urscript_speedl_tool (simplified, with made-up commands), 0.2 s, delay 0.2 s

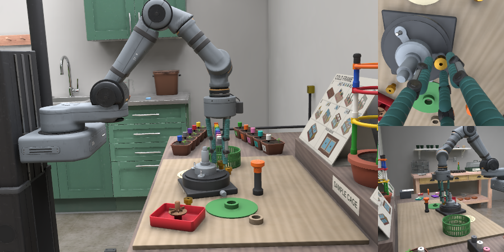R 89 330 1223, 0 100 -1, 50 1 87, 29. Base. Camera 439, -1 18 98, 100 4 0

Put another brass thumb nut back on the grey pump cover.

speedl(in_tool([0.002, 0.002, -0.055, 0.00, 0.00, 0.00]), a=5)
rq_move(194)
set_base([0.000, 0.000, 0.00])
